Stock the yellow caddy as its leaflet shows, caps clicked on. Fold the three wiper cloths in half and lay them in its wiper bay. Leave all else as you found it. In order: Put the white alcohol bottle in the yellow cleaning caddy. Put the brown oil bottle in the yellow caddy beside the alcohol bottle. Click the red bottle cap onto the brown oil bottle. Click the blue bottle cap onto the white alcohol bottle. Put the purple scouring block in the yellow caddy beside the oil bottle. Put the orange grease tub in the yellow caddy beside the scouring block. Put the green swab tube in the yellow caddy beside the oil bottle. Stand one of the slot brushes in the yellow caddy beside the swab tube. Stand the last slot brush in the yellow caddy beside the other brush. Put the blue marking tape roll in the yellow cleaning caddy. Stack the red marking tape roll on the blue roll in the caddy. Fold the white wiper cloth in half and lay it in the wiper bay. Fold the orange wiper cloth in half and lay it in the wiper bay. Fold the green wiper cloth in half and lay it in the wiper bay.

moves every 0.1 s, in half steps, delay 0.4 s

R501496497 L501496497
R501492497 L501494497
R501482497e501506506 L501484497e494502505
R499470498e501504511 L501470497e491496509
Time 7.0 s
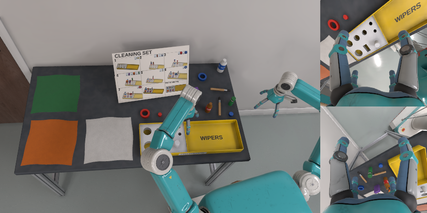C560 R670795427500600500404500471126t500427623i572500623m500572623r428500623e727754384 L551778391500600500596500529126t500573623i573500623m500427623r427500623e519738328

R499462498e500492509 L501458497e493484508
R501452497e499482507 L501452497e496478506
R501444497502500499500e496478506 L501444497e499474507
R499446498e495474504 L501446497e500470504
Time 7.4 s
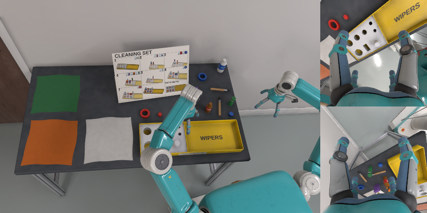C560 R670793427499600500404500471126t500427623i572500623m500572623r428500623e727755384 L551776391500600500596500529126t500573623i573500623m500427623r427500623e519738328

R499450498e495470503 L501450497e501466502
R501454497e496470502 L501456497e501466502
R501456497e496470502 L500458500e501468502
R500458500e496472502 L500456500e501468502
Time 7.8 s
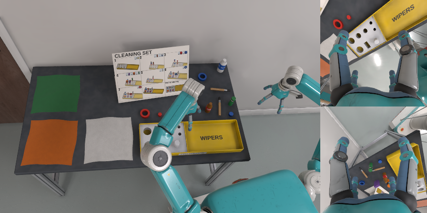C560 R670782426500600501404500471126t500427623i572500623m500572623r428500623e726751386 L551765391500600501596500529126t500573623i573500623m500427623r427500623e518733330

R500458500e496472502 L501456497e501468502
R501458497e496472502 L501458497e501468502
R501458497e496472502 L501460497e501470502
R499460498e496474502 L502460499e501470502
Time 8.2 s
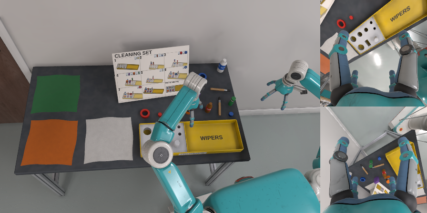C560 R670772426500600501404500471126t500427623i572500623m500572623r428500623e725744387 L551755391500600500596500529126t500573623i573500623m500427623r427500623e519725330

R499458498e495474504 L500458500e502470504
R500456500e495474504 L499458498e500470504
R499458498e495474504 L501458497e499470503
R501464497e497478504 L502464499e497472504
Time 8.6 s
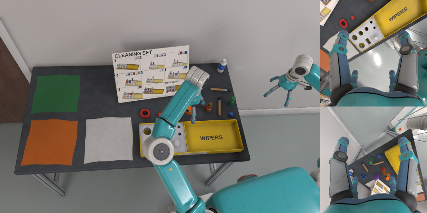C560 R670763427500600501404500471126t500427623i572500623m500572623r428500623e724738387 L551746391500600500596500529126t500573623i573500623m500427623r427500623e519718331

R501474497e498484505 L502474499e495478504
R500486500e497496504 L499486498e495494504
Re495506504
hold
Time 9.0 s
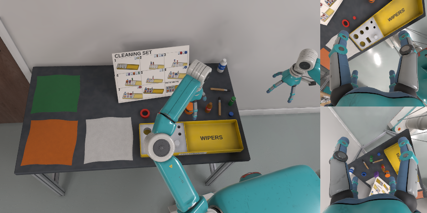C560 R670755427500600501404500471126t500427623i572500623m500572623r428500623e723732388 L551738391500600500596500530126t500573623i573500623m500427623r427500623e519712332

hold
hold
hold
B499500504
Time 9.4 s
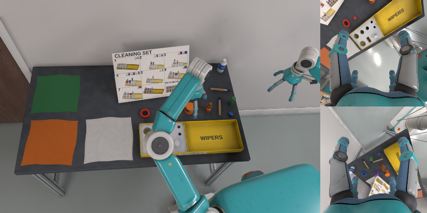C560 R670753427500600501404500471126t500427623i572500623m500572623r428500623e722731389 L551736391500600500596500529126t500573623i573500623m500427623r427500623e518709333

B498500514
B496500528
R497496495500498500500 B494501542
R498496496 B492502553
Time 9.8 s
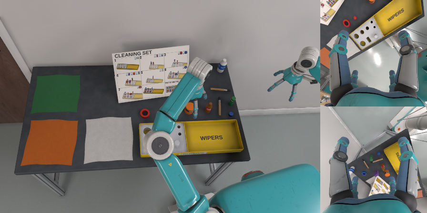C560 R670753427500600501404500471126t500427623i572500623m500572623r428500623e722731389 L551736391500600500596500529126t500573623i573500623m500427623r427500623e518709332

L499498498 B491503563
R498498501 L497498499 B490505571
B489507577
B489509582
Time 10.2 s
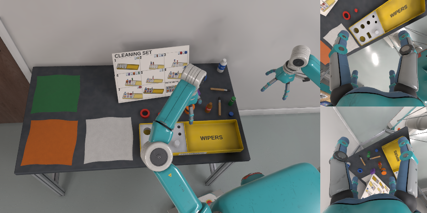C560 R658753428500600501407500462126t500427623i572500623m500572623r428500623e716731394 L544735381500600500592500538126t500573623i573500623m500427623r427500623e517709323

R500496500 B490511585
L499498498 B491514583
R497498499 B493516578
B495518569
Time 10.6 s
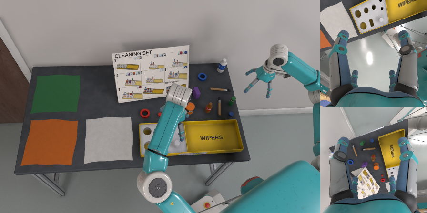C560 R636753428500600501416500446126t500427623i572500623m500572623r428500623e699731405 L531736361500600500584500554126t500573623i573500623m500427623r427500623e516709299

L501498502 B497520553
R503498501 B498522535
L502496504 B500524517
R505496502 B507525506
